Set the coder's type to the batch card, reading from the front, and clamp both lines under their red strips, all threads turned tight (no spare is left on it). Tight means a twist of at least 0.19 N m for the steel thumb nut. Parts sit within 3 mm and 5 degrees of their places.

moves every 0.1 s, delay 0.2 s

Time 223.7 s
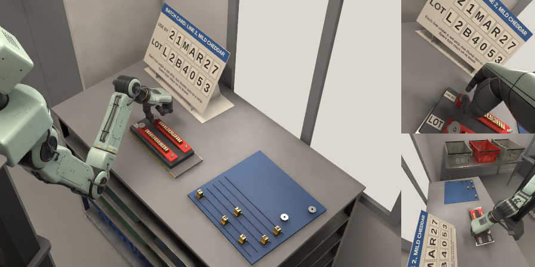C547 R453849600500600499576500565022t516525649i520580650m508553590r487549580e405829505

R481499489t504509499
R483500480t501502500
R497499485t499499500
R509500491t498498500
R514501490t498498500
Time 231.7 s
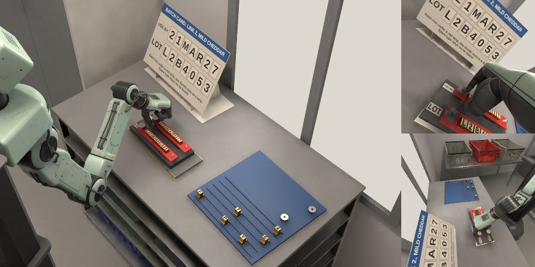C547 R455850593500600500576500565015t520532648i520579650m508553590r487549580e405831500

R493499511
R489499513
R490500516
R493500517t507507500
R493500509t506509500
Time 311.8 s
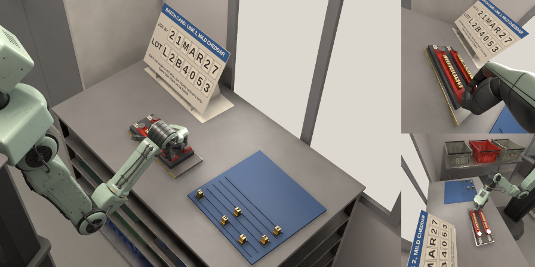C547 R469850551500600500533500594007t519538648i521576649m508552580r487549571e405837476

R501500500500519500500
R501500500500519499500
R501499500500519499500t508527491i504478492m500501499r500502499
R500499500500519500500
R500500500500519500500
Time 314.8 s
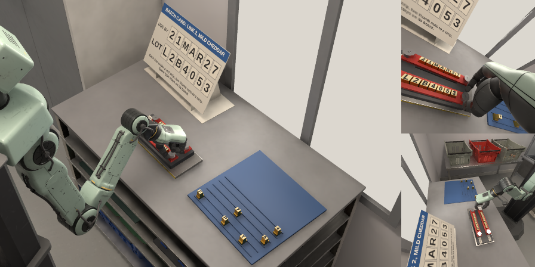C547 R469848551500600500590500544013t513534647i523579649m508554576r486552567e400838477

R503490502500495500500t505498501m500500507r500499506
R505495504500490500500m500500507r500499506
R507498506500486500500t502500500m500499506r500498505
R509499508500484500500t501500500r500498504
R509500508500482500500t501500500m500500502
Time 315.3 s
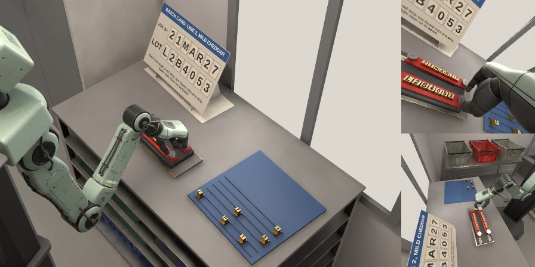C547 R471844552500600500584500554016t518532648i521580649m508553586r487550576e403837480

R509501508500482500500m500500502r500500502
R510499508501482500500i499501500
R509499508500482501500
R509500507500482500500
R509500507501482500500
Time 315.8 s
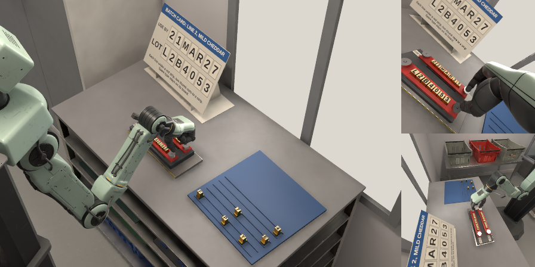C547 R476844557500600500558500581015t519532648i520580649m508552590r487548580e410835483

R509500507501483500500
R507501506500486500500
R506503505500489500500
R504508504500493500500
R502511502500496500500
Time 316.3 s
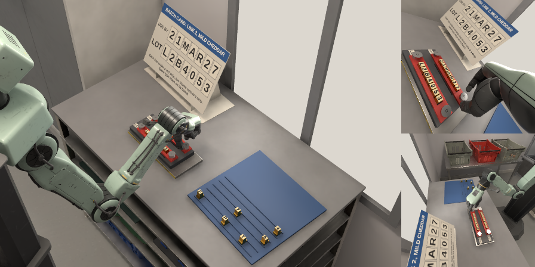C547 R480844561500600500534500594015t519532648i520581649m508552590r487549580e418833486

R500512501
R500510500
R500506499
hold
hold
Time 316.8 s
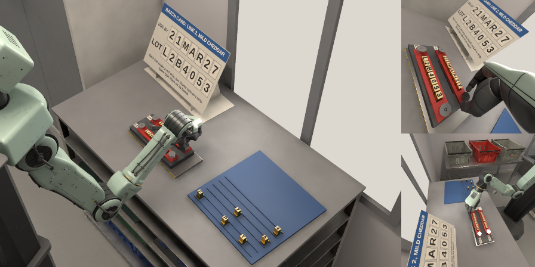C547 R481850561500600500529500596015t519532648i520581649m508552590r487549580e417833485

hold
Rt500503500i500499500
Rt500505500i500497500
hold
Rt500504500i500497500
Rt500499500i500497500
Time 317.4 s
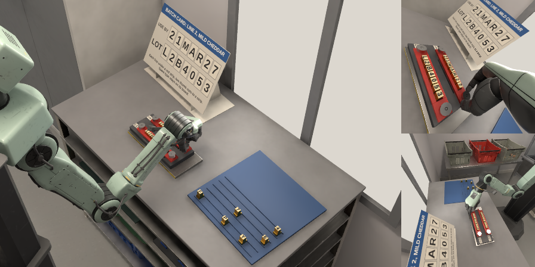C547 R481850561500600500529500596010t519536649i520578650m508552590r487549580e417833485

Rt500503499
Rt502514496i502488497m500500497r500500497
Rt503524492i504479492m500499496r500500496
Rt503527491i504476491m500500496
Ri504476491m500500496r500500497
Rm500500496r500500497
Rt504526491m500500496r500500497
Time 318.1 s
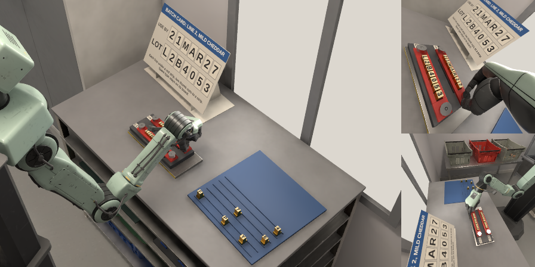C547 R481850561500600500529500596007t518538648i521576649m508552585r487549576e417833485

R500499501500504500500m500500496r500501497
R500499501500512500500m500500496r500501497
R500499501501517500500
R500499501501519500500t506526491m500501497r500501497
R500499500500519500500
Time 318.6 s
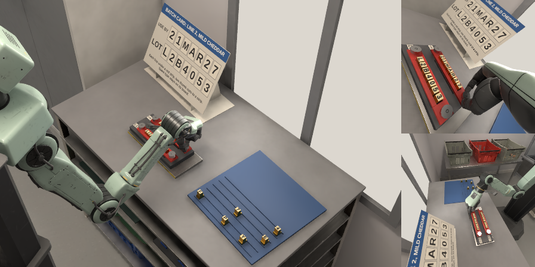C547 R481850561500600500543500590007t516538648i522575649m508552578r487550571e415834484

R500499500500519500500
R500499500500519499500t510526491m500501499r500501498
R500499501500519499500
R500499501500519500500
R500499501500519500500t512527491i502478492
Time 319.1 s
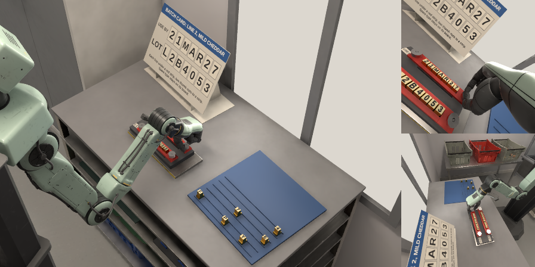C547 R481850561500600500572500569007t515538648i523575649m508554576r486551567e410835484

R499499501499519500500
R499499501499519500500
R500500501500519500500t514527490
R500500500500519500500
R500499500499520500500
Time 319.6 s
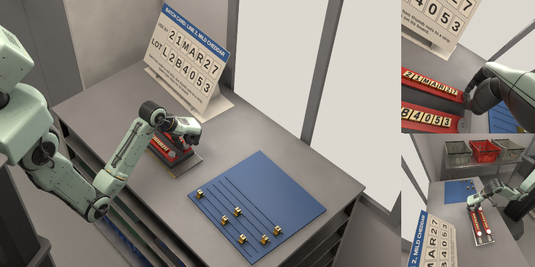C547 R481850561500600501592500540006t513538648i522574649m508554576r486551567e408835487

R500500500499520500500
R500500500500515500500t516527490i502479492
R500499500500507500500
R500499500499502500500
Rt517527490i503480493
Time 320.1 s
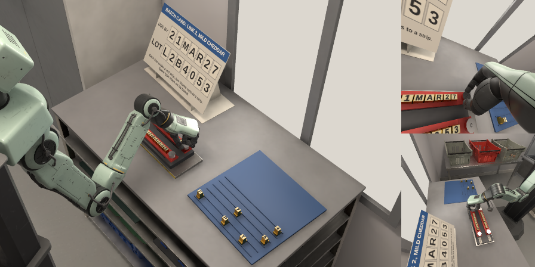C547 R481850561500600501599500513007t514538648i521574649m508554576r486551567e408834491

hold
Rt518528490
hold
hold
R500500500500495500500t509514496i501490497
R500499500500488500500t499500500i500499500
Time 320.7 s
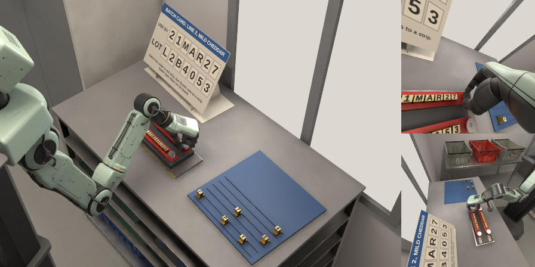C547 R481850561500600500599500513007t515538648i521574649m508554576r486551567e408834491

R500499500500486500500t499500500i500501500
R501499500500487500500t499500500
R500499500500489500500t500500499i500501500
R500499500501491500500
R500499499501493500500t500496499i499505500m500500501r500500501
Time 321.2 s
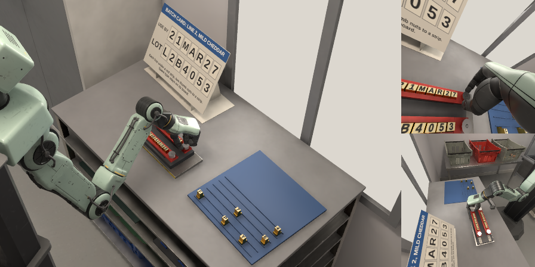C547 R481849562500600500593500536011t515535648i521576649m508554576r486551567e408834488

R500497499500495500500t502490500i499509500m500501504r500498506
R500493500t504487500i499512500m500499507
R500487501500499500500t503488501i499513501m500500507r500499506
R500476500500498500500t502490501i499513501m499500507r500499506
R500467500500496500500t501490500i500512500m499499506r500499506
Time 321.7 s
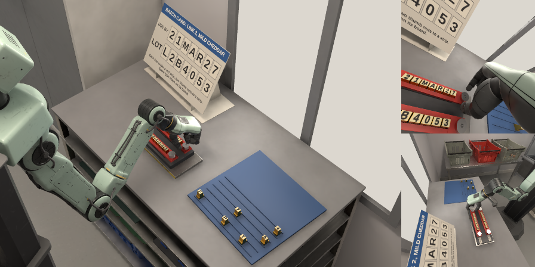C547 R481847561500600500590500544027t518524648i520588650m508553581r487549573e409834488

R500467500500491500500t501492500m500499505
R500472500500487500500
R500477500500486501500i500499500
R500481500499485501500i500499500
R500485500499487500500
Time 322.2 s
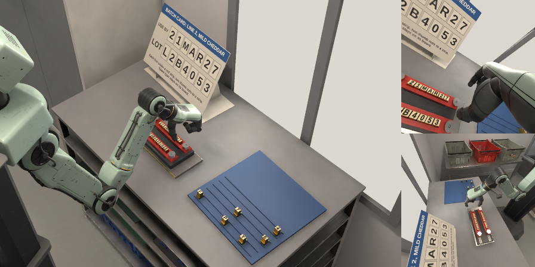C547 R481831561501600500582499557046t519512649i520602650m508553589r487548579e417831493

R501489500500490500500
R500493500500493501500
R500496500500496501500
hold
hold
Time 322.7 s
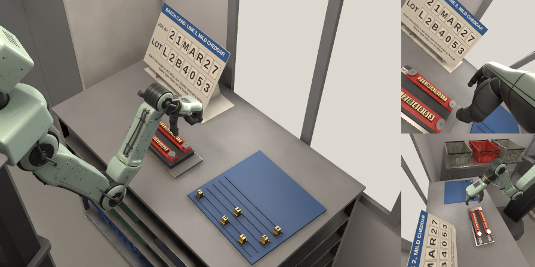C547 R481824561500600500569500573046t519511649i520600650m508553590r487548579e421829495

hold
hold
hold
hold
hold
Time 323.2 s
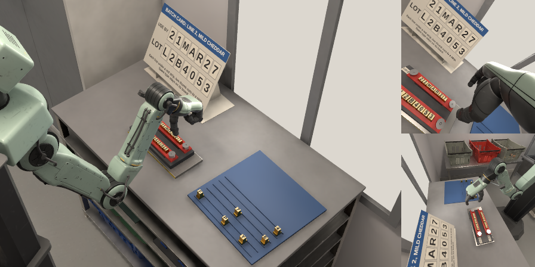C547 R481824561500600500569500573046t519511649i520600650m508553590r487548579e421829495

hold
hold
hold
hold
hold
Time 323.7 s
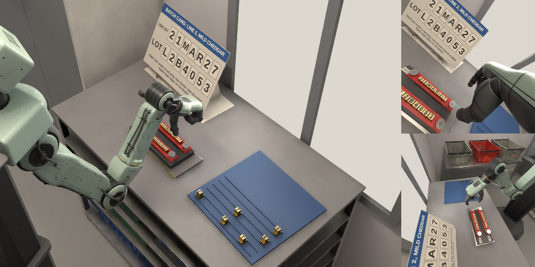C547 R481824561500600500569500573046t519511649i520600650m508553590r487548579e421829495

done
